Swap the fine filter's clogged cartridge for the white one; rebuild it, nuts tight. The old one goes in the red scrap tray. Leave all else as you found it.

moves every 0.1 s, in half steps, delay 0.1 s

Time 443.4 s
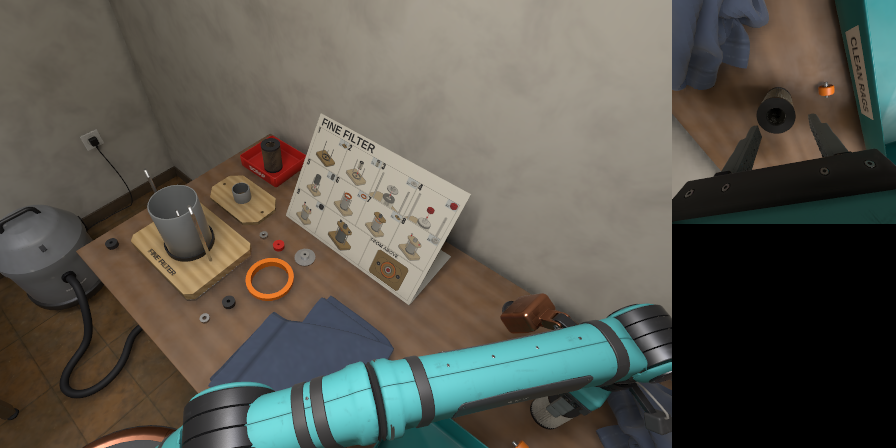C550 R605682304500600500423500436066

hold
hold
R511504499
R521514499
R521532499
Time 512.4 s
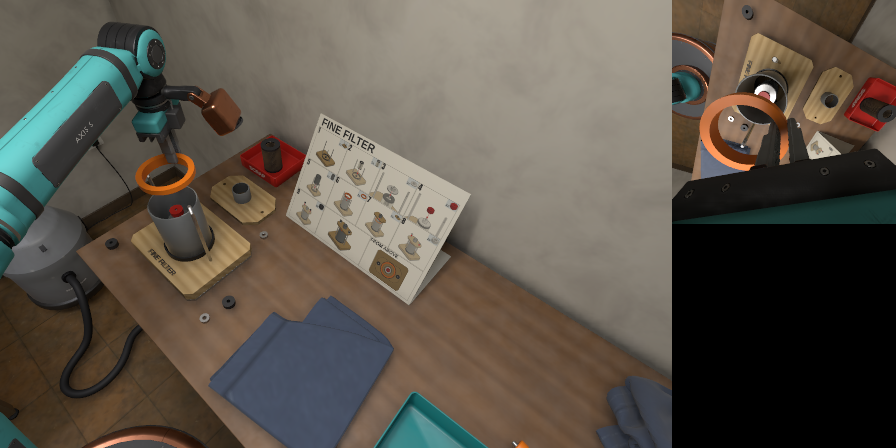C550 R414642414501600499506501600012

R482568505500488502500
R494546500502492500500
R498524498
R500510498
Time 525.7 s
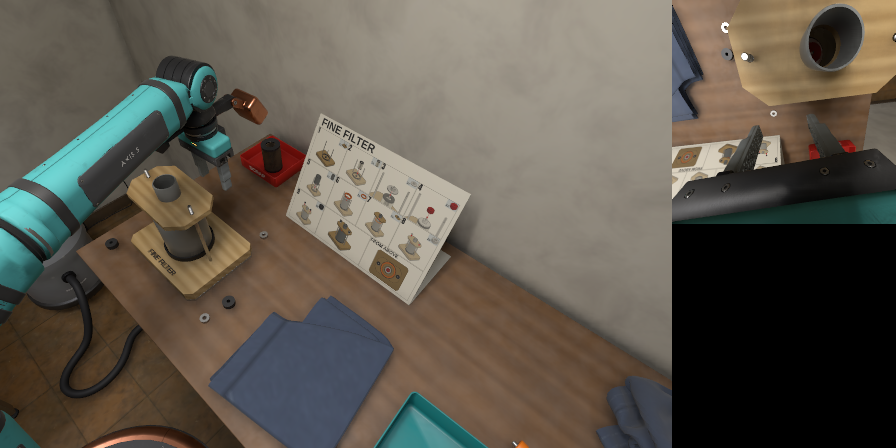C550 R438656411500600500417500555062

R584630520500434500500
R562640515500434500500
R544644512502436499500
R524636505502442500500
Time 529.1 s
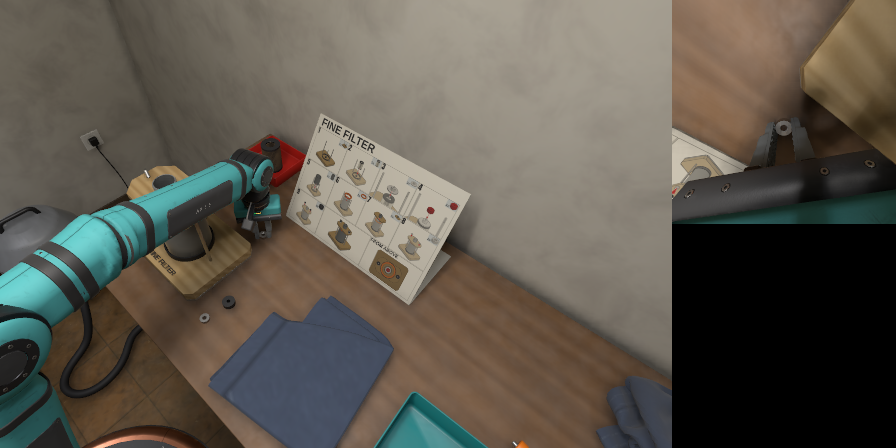C550 R455709415500600500401500485020

R500434498500484500500
R500388498500472500500
R498362498500462500500
R494346501500454500500
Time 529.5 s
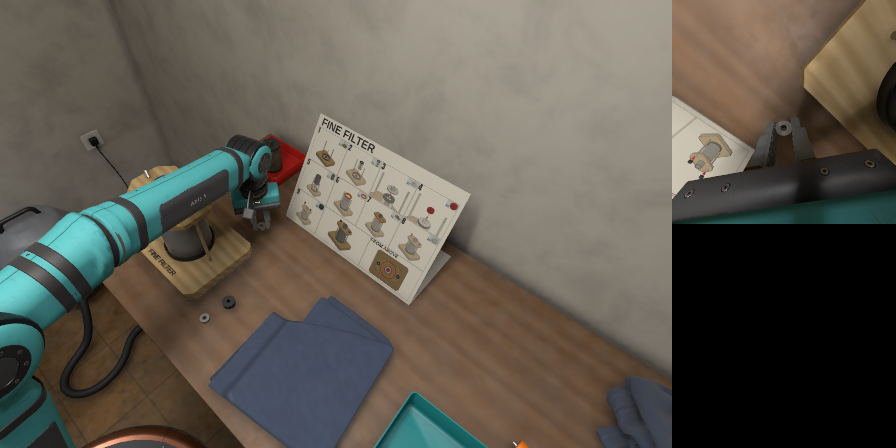C550 R455696415500600500404500473020

R484342499500452500500
R463346500500452500500
R438354499500452500500
R409372500499452502500
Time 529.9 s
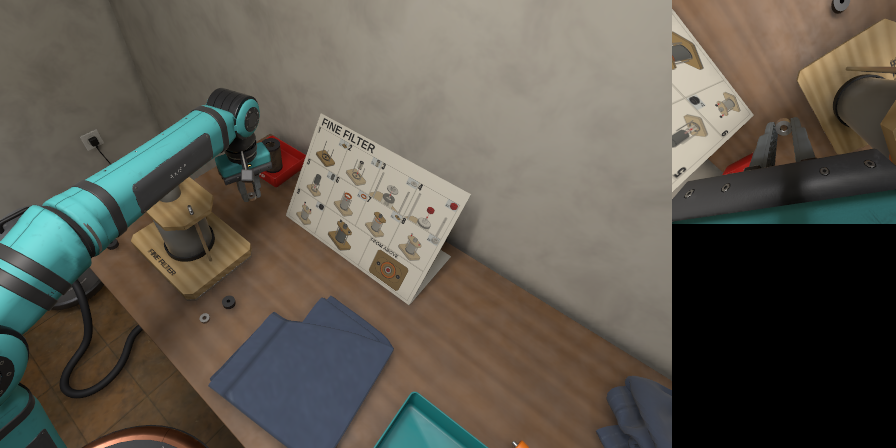C550 R451668416500600501416501446020

R387392502499452502500
R368414503499452502500
R356430501499452501500
R350440501499462501500
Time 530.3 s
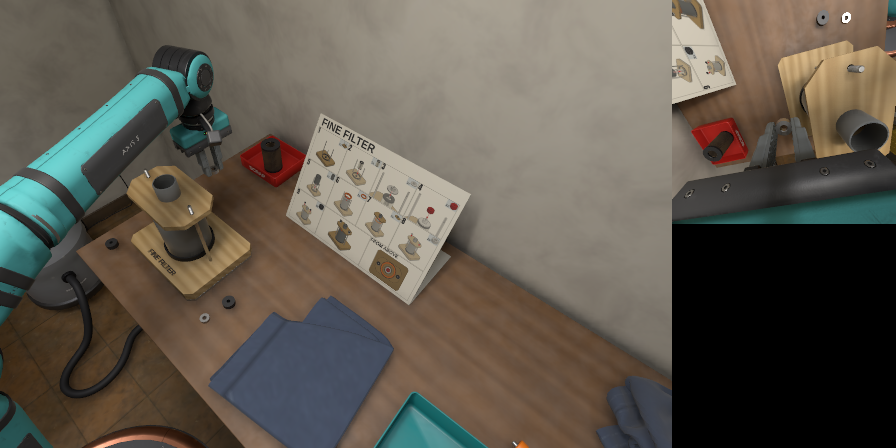C550 R431649416501600500436501423020

R350446502500476503500
R364452503501490502500
R384460500501496502500
R417472499
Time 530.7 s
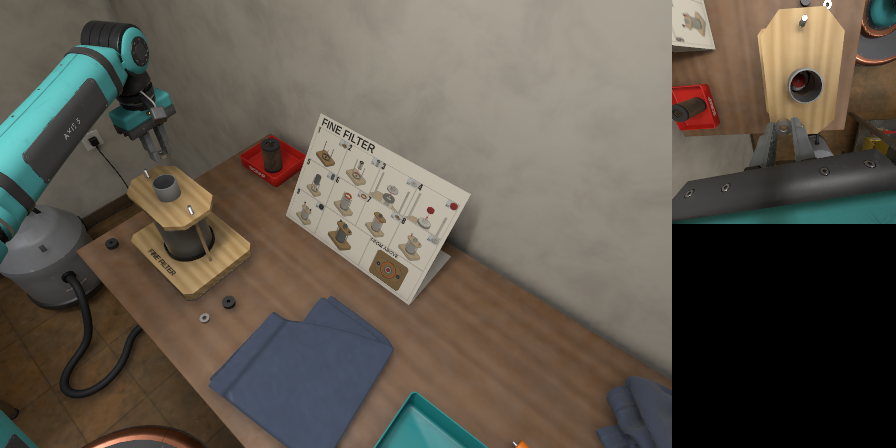C550 R405640417501600500448500415020

R448482499
R474490499
R485494498
hold
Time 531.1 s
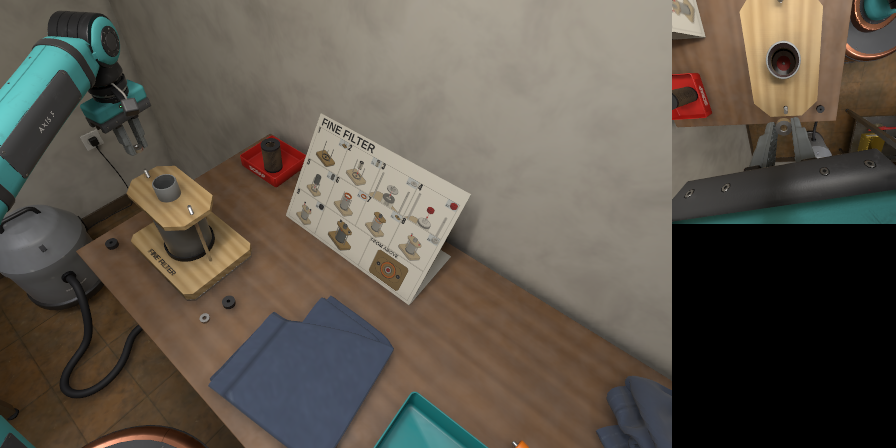C550 R396637417500600500448500415020

hold
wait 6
R502496496
hold
hold
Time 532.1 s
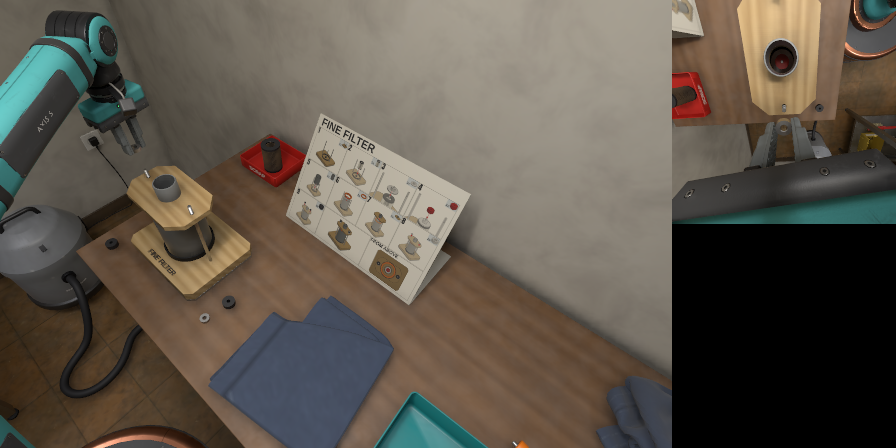C550 R395637417500600500448500415020

R501498497
hold
R501502497
R501524497
R501548497
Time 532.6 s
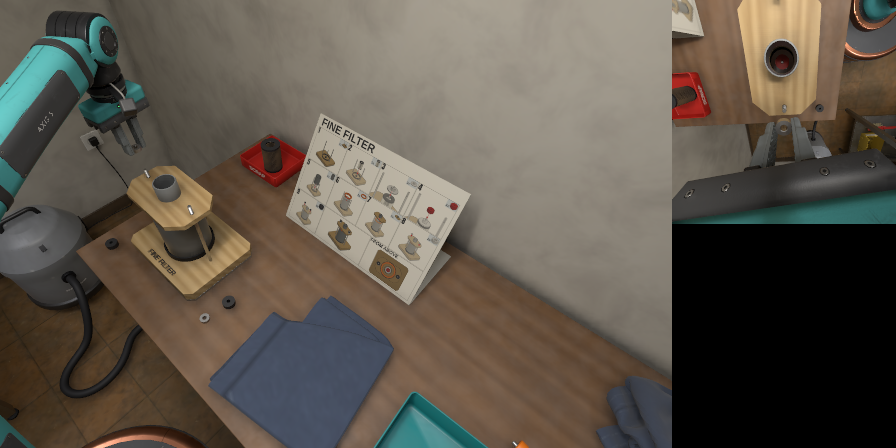C550 R395637417500600500448500415020

R500564496
R500564496
R500550496
R501536497
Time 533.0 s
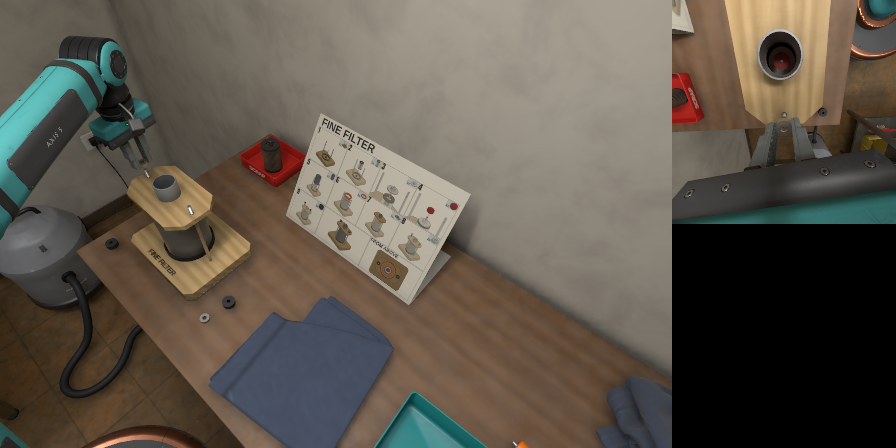C550 R395649417500600500448500415020

R501524497
R501520497
R501520497
R501520497
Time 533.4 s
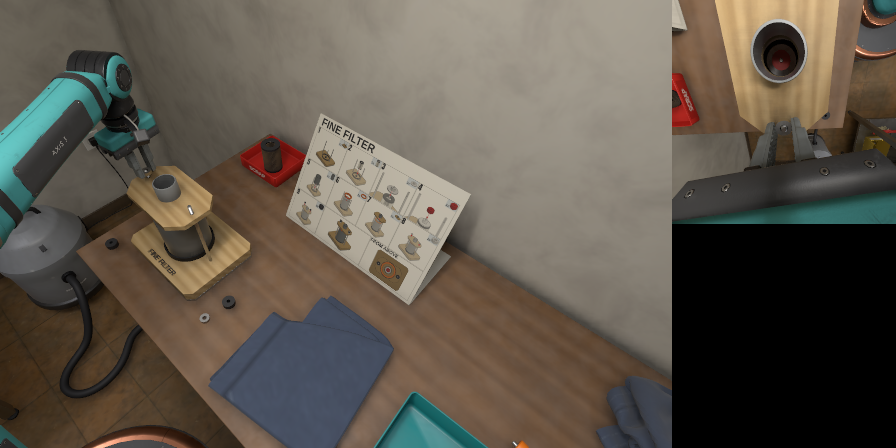C550 R395654417500600500448500415020

hold
R501504497
hold
hold
R501498497500500500514
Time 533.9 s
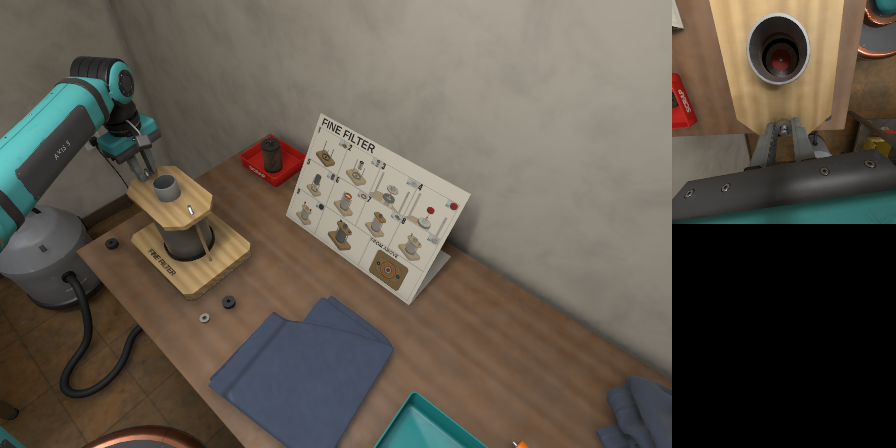C550 R395656417500600500448500415020

hold
R501498497
hold
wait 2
R501470497500500500505
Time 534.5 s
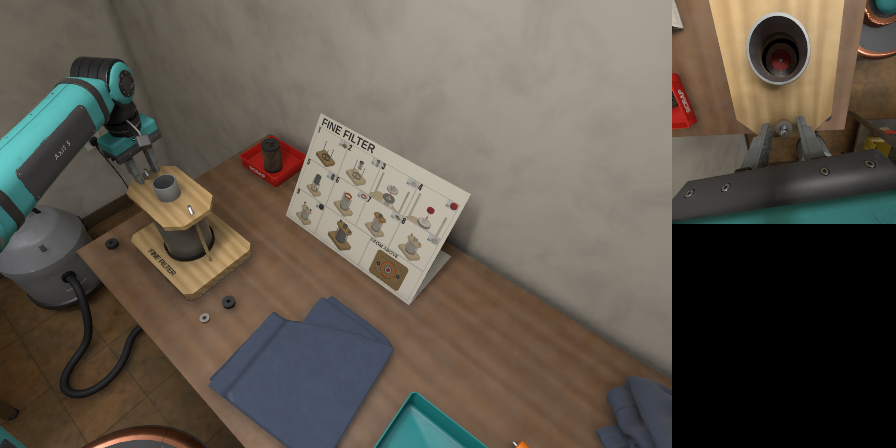C550 R395656417500600500448500415034

R498444497500498500500
R489426493500492500500
R475434489500484500500
R448464482500478500500
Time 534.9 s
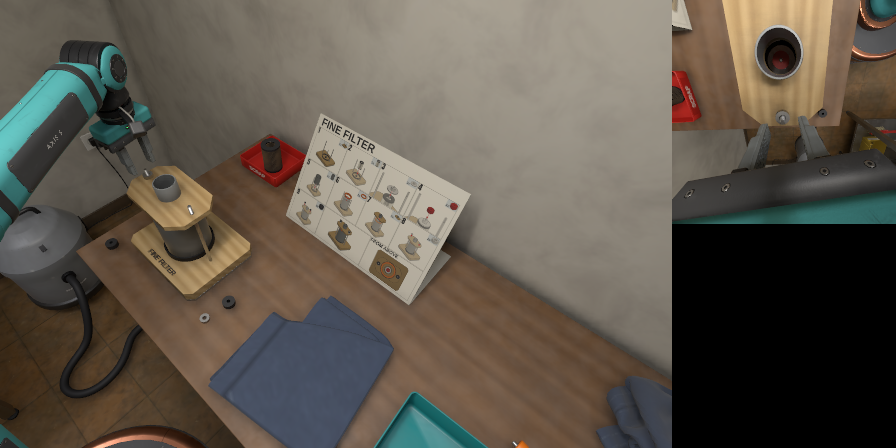C550 R394648416500600500450500413039

R422500474500476500500
R401542467500472500500
R394570465500466500500
R395590465501464502500
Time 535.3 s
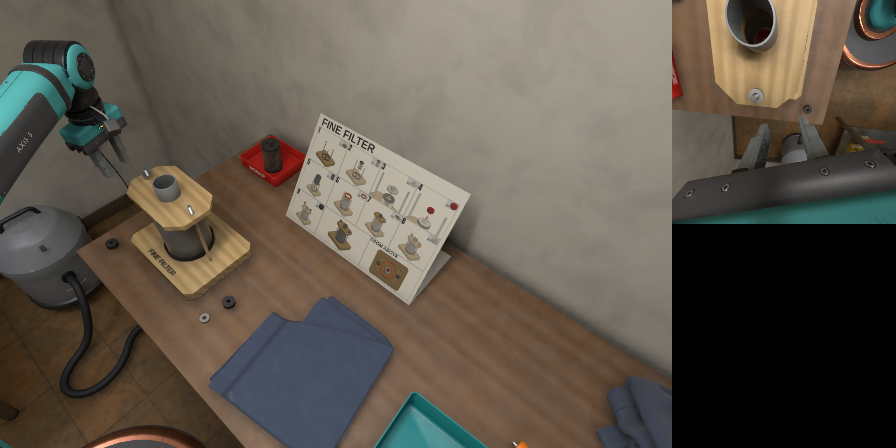C550 R380649412501600500465500406039

R404602467501464502500
R420616472501464502500
R434626477500464502500
R453634483500464502500
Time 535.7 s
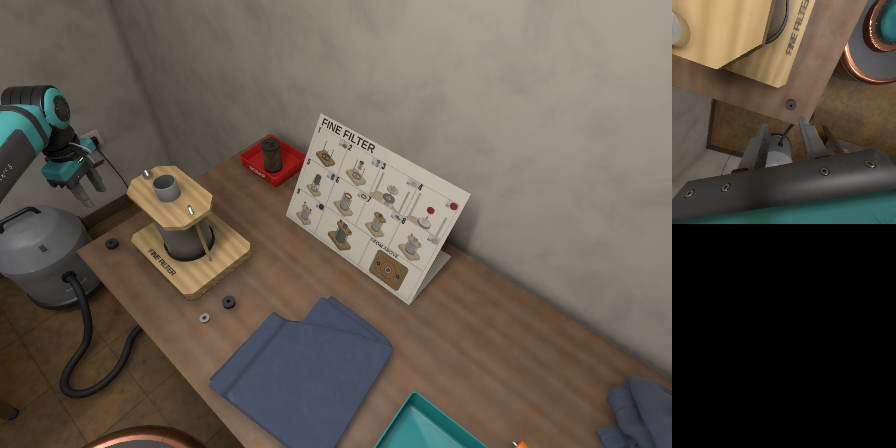C550 R363668407501600500487500401039

R471634487500464502500
R486618493500470502500
R494596496500476500500
R500564496500484500500
